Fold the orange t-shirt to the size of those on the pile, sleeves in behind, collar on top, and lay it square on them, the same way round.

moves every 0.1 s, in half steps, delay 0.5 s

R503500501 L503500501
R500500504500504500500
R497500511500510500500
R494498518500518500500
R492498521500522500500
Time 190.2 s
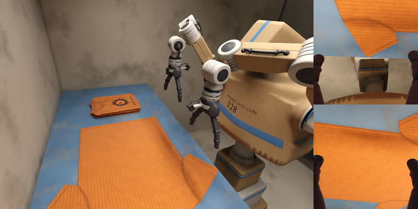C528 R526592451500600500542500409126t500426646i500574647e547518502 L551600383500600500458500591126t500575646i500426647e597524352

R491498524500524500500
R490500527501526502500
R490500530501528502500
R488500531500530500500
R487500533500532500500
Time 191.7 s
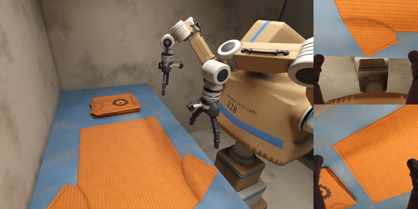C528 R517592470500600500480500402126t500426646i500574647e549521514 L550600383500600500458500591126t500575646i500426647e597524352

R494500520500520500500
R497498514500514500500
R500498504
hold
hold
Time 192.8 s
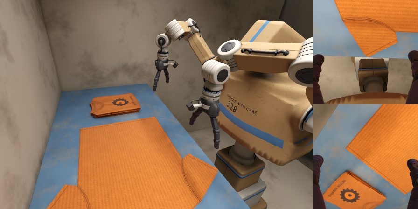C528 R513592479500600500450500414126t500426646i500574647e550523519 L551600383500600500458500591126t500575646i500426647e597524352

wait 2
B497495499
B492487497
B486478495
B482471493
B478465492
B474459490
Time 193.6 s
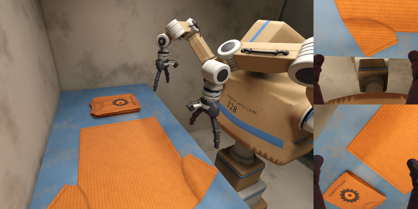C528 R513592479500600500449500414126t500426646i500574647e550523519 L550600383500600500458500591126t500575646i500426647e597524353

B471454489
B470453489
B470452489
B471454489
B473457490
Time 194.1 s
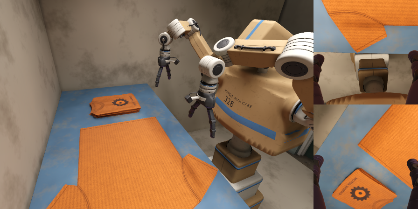C528 R517592501500600500447500415126t500426646i500574647e555523540 L552600404500600500461500592126t500575646i500426647e598524372

L502500496 B475461491
R502498496 B479466492
B484473493
B489482496
B494491498
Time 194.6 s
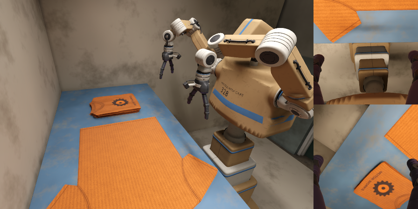C528 R523592530500600500444500417126t500426646i500574647e562523564 L555600432500600500464500593126t500575646i500426647e599524395

hold
hold
hold
hold
hold
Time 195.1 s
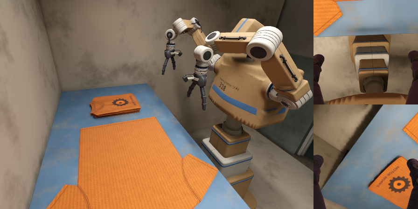C528 R528592549500600500442500418126t500426646i500574647e568523585 L557600450500600500466500594126t500575646i500426647e601524415

hold
R499508491500496500500t500508500i500492500 L506508491t500492500i500508500
R495518484500492500500t500512500i500488500 L509516483t500488500i500512500
R494528478500488500500t500511500i500489500 L509524476t500489500i500511500
R493530476500486500500t500508499i500490499 L510526473t500491500i500511500
R492532475500484500500t500506500i500489500 L511530472t500494500i500511500
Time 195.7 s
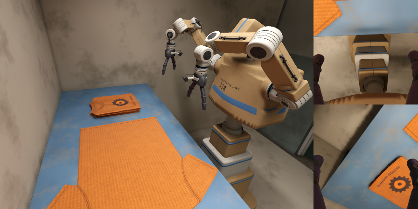C528 R528592549500600500442500418126t500426646i500574647e568523585 L557600450500600500466500594126t500575646i500426647e601524415

R488534472499484503500t500505500i500489500 L512532469t500495500i500511500
R489538470498484501500t500506500i500488500 L513534467t500495500i500511500
R489542470500482500500t500507500i500489500 L514536466t500493500i500511500
R488544468500480500500t500508500i500489500 L516538465t500492500i500511500
R487544466498480501500t500508500i500488500e475510473 L515538463t500492500i500511500
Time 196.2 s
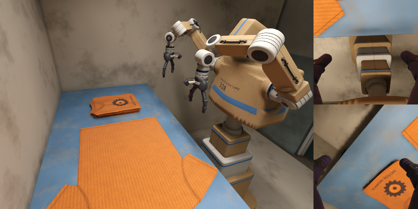C528 R526598545501600500450501413102t500440646i500558647e563525583 L558605445500600500466500594102t500560646i500441647e600526408

R486544464498480501500t500508500i500488500e472516473 L514538461t500492500i500512500
R484546463498478501500t500508500i500495500e463528473 L516542460t500492500i500510500
R484548463499478503500t500508500i500495500 L516542460t500492500i500505500
R484550463499478503500t500510500 L515544458t500492500i500503500
R484550463498478501500t500502500i500494499e464534468 L515544458t500498499i500505499
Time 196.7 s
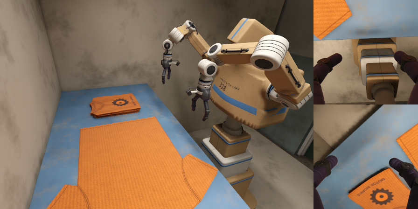C528 R522609537501600500465501407075t500450646i500542647e556528577 L561615437500600500466500594075t500550646i500458647e599531398

R483550464500478500500t500511498i500480495e464538468 L516544460t500489498i500519495
R483550464500478500500t500503499i500497499e466540467 L516544460t500495500i500501500
R484550463498478501500t500513498i500487497e468542466 L516544457t500496501i500496501
R486548464498478501500t500500501i500510502e473538467 L516542460t500500501i500491502
R486548464499478503500 L516540460
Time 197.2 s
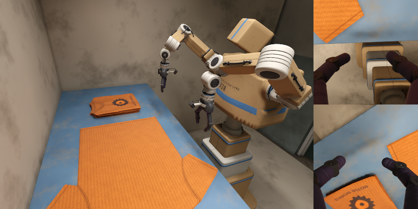C528 R517621527500600500483500401052t500464646i500532647e547535569 L564626426500600500466500594052t500537646i500468647e599537388

R486548464499478503500 L514540461
R486546464498480501500 L514540461
R486542469500482500500e483540464 L514538466498498501500
R487542471500482500500 L514538466
R487540471498482501500 L512534469
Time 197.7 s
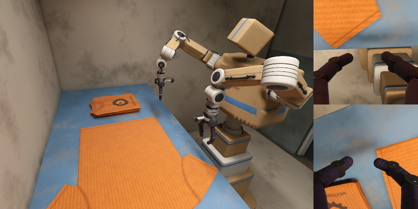C528 R513634518501600500503500400035t500472645i500523645e539545560 L568637416500600500466500594044t500532646i500471647e600543379

R488536472499482503500 L512532469
R490532476499484503500 L511528472
R490530476498486501500 L511528475
R492528479500488500500e494534471 L508524479
R494524483500490500500 L509522480
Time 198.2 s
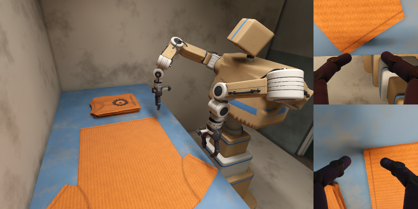C528 R509646509501600500520500402045t500469646i500530646e535554550 L571648406500600500465500594045t500532646i500470647e602550372

R497514490 L505512490
L502504496
hold
L503498501
hold
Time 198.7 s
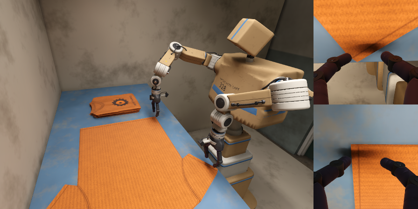C528 R506654503500600500533500406045t500469646i500530646e534561542 L573655400500600500465500594045t500532646i500470647e604554368

hold
R502500503
L502498503
hold
R501498502
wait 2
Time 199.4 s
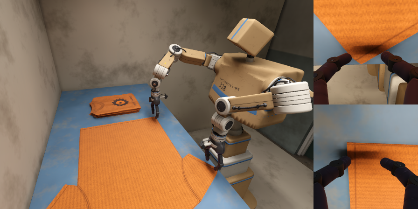C528 R505656502500600500534500406045t500469646i500530646e534561542 L573656399500600500465500594045t500532646i500470647e605555368

R503502501 L500502500
R503506501 L500506500
R502510499500498500500 L500510500
R502512499 L500512500
R502512499 L500512500
R503510501 L500510500
R503510501 L500510500
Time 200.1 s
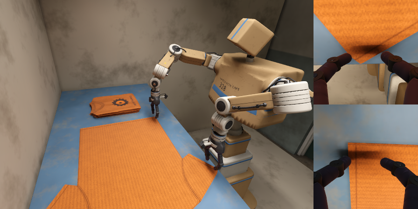C528 R505656502500600500534500406045t500469646i500530646e534562542 L573656399500600500465500594045t500532646i500470647e604555368

R503510498 L500512500
R503512498 L500512500
R503512498 L500510500501500502500
R503512501 L500510500e502520492
R502510499 L501512502
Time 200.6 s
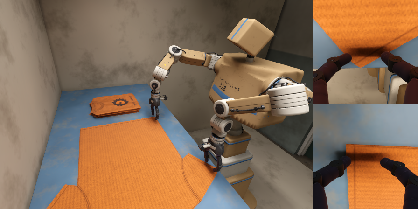C528 R505659502500600500535500406045t500469646i500530646e533564541 L573659399500600500465500594045t500532646i500470647e603557368

R502510499501500502500 L500512500
R502510499 L498510501e498518497
R503500501500500500500 L501500502e498502501
R501498502 L503498501
hold
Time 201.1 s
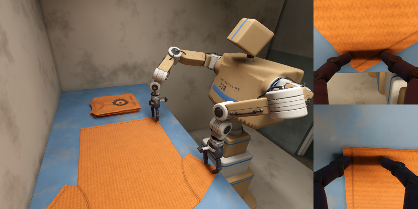C528 R505662501500600500535500406045t500469646i500530646e533566540 L572662398500600500465500594045t500532646i500470647e603561367

L503500501
Li500499501
hold
Li500499500
Lt500499500
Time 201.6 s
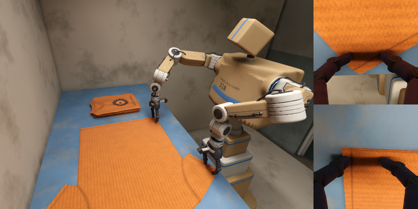C528 R505663501500600500535500406045t500469646i500530646e533566540 L572663399499600500465500594045t500531646i500470646e603561367

R503502501 L503502501
R503504501 L501504502
R501506502
Li500499500
hold
R503504501i500500501 Li500499501
L502504499t500501500
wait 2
Rt500501501i500499501 Lt500499500i500500501
Rt500505500i500495500 Lt500495500i500504500
Li500505500
Rt500506500i500495500 Lt500495500
Rt500505500i500495500 L503502501t500495500i500505500
R502504503t500505500i500495500 Lt500495500i500504500
Rt500505500i500495500 L503504501t500495500i500504500
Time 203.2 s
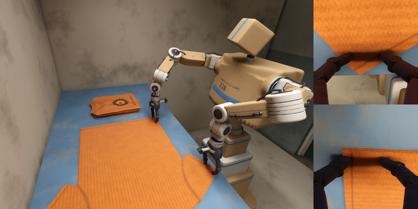C528 R505663501500600500535500406045t500469646i500530647e533566540 L572663399499600500465500594044t500531646i500470646e603561367

Rt500505500i500495500 Lt500495500i500504500
Rt500505500i500495500 Lt500495500i500504500
Rt500505500i500495500 Lt500495500i500504500
Rt500505500i500501500 Lt500495500i500504500
Rt500505500i500501500 Lt500495500i500504500
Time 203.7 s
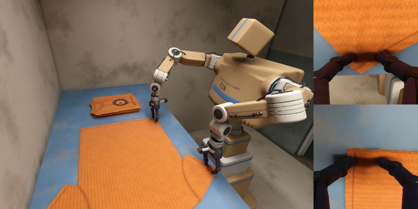C528 R505663501500600500535500406032t500476646i500525647e533566540 L572663399499600500465500594031t500524646i500475646e603561367

Rt500505500 Lt500495500
Rt500505500 Lt500495500i500498500
Rt500504500 Lt500495500
Rt500504500 Lt500495500i500497501
Rt500504500 Lt500495500
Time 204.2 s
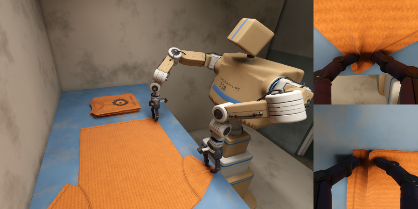C528 R505663501500600500535500406022t500484646i500523647e533566540 L572663399499600500465499594020t500517646i500481646e603561367

Rt500504500 Lt500496500
Rt500504500 L503506498t500495500
Rt500504500 Lt500495500
Rt500504500 L503504498t500499500i500500501
Rt500504500 Lt500490495i500517494
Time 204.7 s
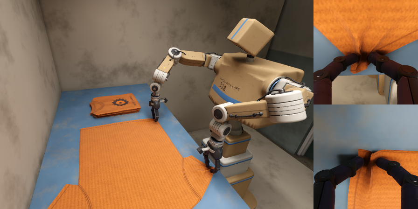C528 R505663502500600500535500406016t500490646i500523646e533566540 L572663399499600500465499594014t500511646i500480646e603561367

R503506501t500500501i500499500 Lt500481488i500532485
Rt500509495i500482494 L503504501t500475483i500538477
R503504501t500519488i500467485 Lt500477485i500535479
Rt500524483i500460478
R503502501t500522485i500464480 L503504501
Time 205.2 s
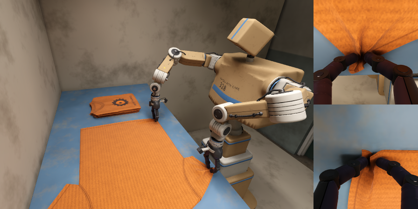C528 R505663502500600500535500406010t500496645i500523646e533566540 L572663399499600500465499594008t500506646i500481646e603561367

hold
R503504501
hold
hold
hold
hold
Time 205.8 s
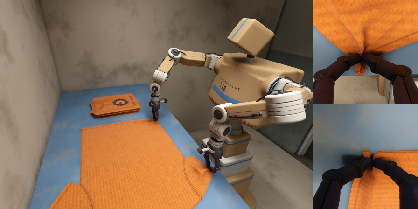C528 R505664501500600500535500406000t500501643i500517645e533567540 L572663399499600500465500594000t500502644i500486645e603562367

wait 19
R512496504 L511494503502502496500
R521488508 L522484505503502493500
R530482510502500499500 L528476509502500492500
R531480509501500497500 L531476509502500492500
R534486510501500497500 L534482510502500492500
R538494512501500495500 L538490512502500492500
R541498513 L539494511502500492500
R542498512501500495500 L542496512504500491500
R546498514 L545496513505500490500
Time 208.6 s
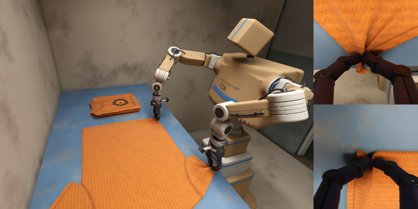C528 R509661503500600501535500406000t500501643i500517645e533564544 L576660400504600502466500594000t500502644i500486645e604559366

R546498514501500495500 L545496513505500490500
R546498514503500493500 L546494514503500489500
R548498513 L549494515503500489500
R549500515501500495500 L548494513503500489500
R549500515501500495500e502494511 L548494513505500490500
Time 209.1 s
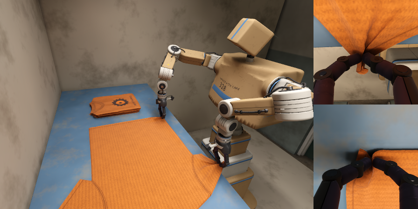C528 R519660505504600501535500406000t500501643i500517645e533563549 L586658403511599504466500594000t500502644i500486645e607559365

R549500515503500493500 L548496513505500490500e509498495
R548498513 L548496513504500488500
R545498513501500495500 L543494514503500489500
R543498514501500495500 L543496514504500491500
R542498512501500495500 L542496512504500491500
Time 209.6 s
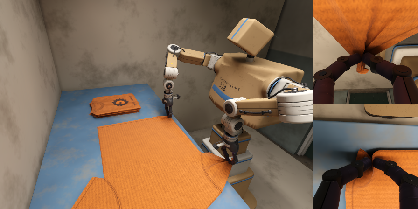C528 R530660508508600503535500406000t500501643i500517645e533563552 L597657406519598507466500594000t500502644i500486645e608559363

R539500511502500496500 L539496511504500491500
R535500512502500496500 L535496512502500492500
R532498511502500496500 L532496511502500492500
R530498510 L528496509503500493500
R526500508501500497500 L526498508503500493500
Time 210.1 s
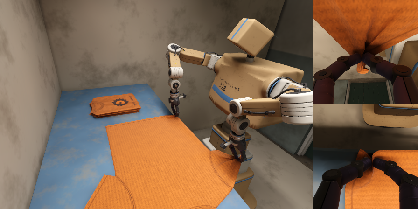C528 R543659512512599505535500406000t500501643i500517645e533562555 L610656409528595511466500594000t500502644i500486645e610559361

R516500504 L516498504
L508500502
hold
L503500501
hold
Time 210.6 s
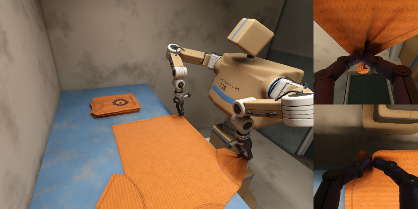C528 R550659514515599506535500406000t500501643i500517645e533563556 L617655411534593513466500594000t500502644i500486645e611560361

hold
hold
L502500499
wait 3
R501494502 L501490502
R501488502 L500478500
R501486502 L497470499
R500486500 L495466499498500501500
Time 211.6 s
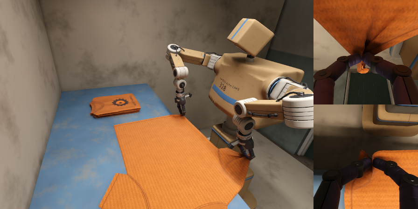C528 R552659515515599506535500406000t500501643i500517645e533563556 L619654412536592513466500594000t500502644i500486645e611561360

R497484499 L492466498499500503500e514466501
R496482498 L488464496499500503500
R493482497 L485462495499500503500
R491480496 L480460494498500504500
R488480496 L473460490497500507500
R486480497 L468462486497500507500
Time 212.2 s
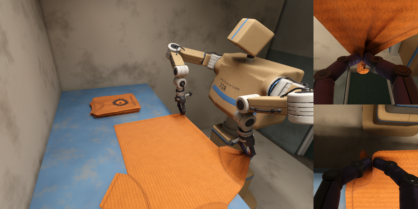C528 R552657515515599506535500406000t500501643i500517645e533561556 L618649411535593513466500594000t500502644i500486645e613557360

R484482496501500497500 L461462486497500507500
R480482494 L455462483496500509500
R479484492 L449466482496500509500
R476484491 L444468480496500512500
R472486489 L437472477494500513500e496476516
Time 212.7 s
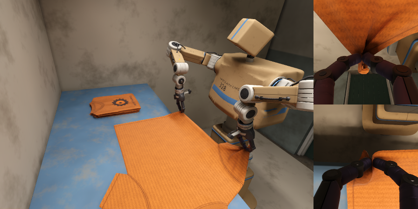C528 R549652514515599506535500406000t500501643i500517645e534558557 L612638409531594512466500594000t500502644i500486645e619547361

R470488490 L433476475494500513500e492476519
R468490489 L430480472493500516500
R467492487 L427486472493500516500
R467494487500500500500 L422492472493500516500
R465496488e502494476 L421496470493500516500
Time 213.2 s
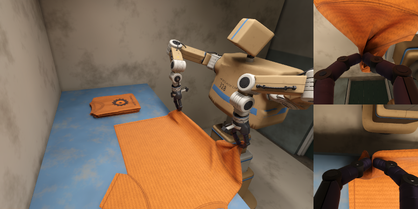C528 R543647512517598506535500406000t500501643i500517645e535555555 L599630404523597509466499594000t500502644i500487645e620541363

R464500487e501496471 L419502470492500519500
R466502486500500500500 L421508470492500519500
R466506486 L421516470492500519500
R465506488 L422520472492500519500
R468510489500500500500 L425526473494500518500
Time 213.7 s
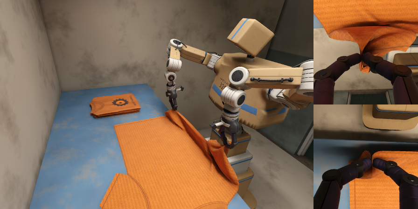C528 R535645508517598506535500406000t500501643i500517645e535554551 L579626397511599504466500594000t500502644i500487645e615539368

R470512490 L431528474493500516500
R472514489 L436534475495500515500
R475514489500500500500 L441536480495500515500
R477516493 L446540481494500513500
R480516494 L453542484496500512500e474544504
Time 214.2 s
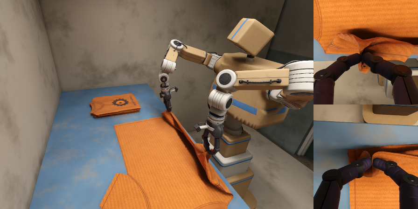C528 R525646505518598506535500406000t500501643i500517645e535555544 L558629389496600499466500594000t500502644i500487645e608542371

R482518494 L458544485497500511500
R484520493 L466544486496500509500
R488518496500500500500 L472542489497500507500
R489518497 L476542491497500507500
R492518498 L481540492499500505500
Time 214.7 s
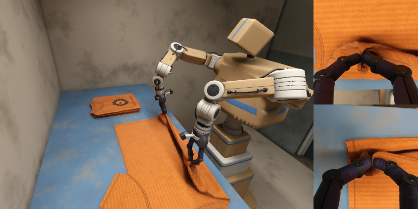C528 R519650502519598507535500406000t500501643i500517645e535558538 L543637384486599495466500594000t500502644i500487645e602548374

R495518499 L485538495499500505500
R497518499 L489536497
R500516500 L495534499
R500512500 L497530499
R501510502 L500524500499500503500
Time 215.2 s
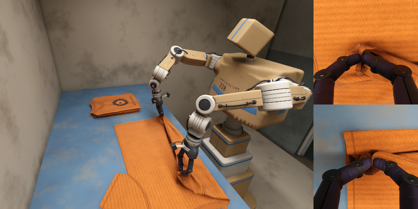C528 R514655501519598507535500406000t500501643i500517645e535563533 L534648380480598492465500594000t500502644i500487645e597558375

R501506502 L501514502
L503506501
hold
R503500501502500499500
hold
